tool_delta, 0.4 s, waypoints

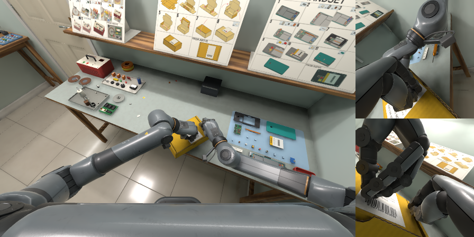R 129 593 379, -18 74 65, -23 -68 70, 0, tips 16 46 121, 24 53 126, 6 51 124, -13 40 64. L 62 586 298, 15 99 4, -96 16 -23, 0, tips 11 -41 119, 24 -50 124, 6 -54 126, -13 -52 121. Base. Head 0 54. Camera 1469, 0 81 58, 100 0 0

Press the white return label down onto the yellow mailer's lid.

R501494507502500500500t501500500i499493498m500496498r500500500 L498501510500500500501t504471485i499518490m500511494r500499500 B500500500
